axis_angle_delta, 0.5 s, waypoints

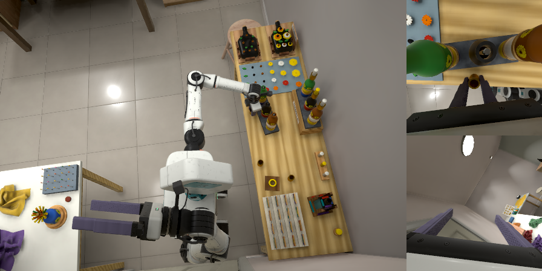R -105 -147 1023, -97 8 24, -20 36 -91, 128. L 344 513 59, 0 1 -100, 28 -96 -1, 31. Base. Camera 224 -209 1694, -10 33 -94, 99 0 -10

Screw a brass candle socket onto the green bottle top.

right position: 0.0 0.0 0.0
left position: 2.4 3.1 14.7; rotation: -0.01 0.00 1.00 32.2; gripper: 0.1
base: 0.0 0.0 0.0
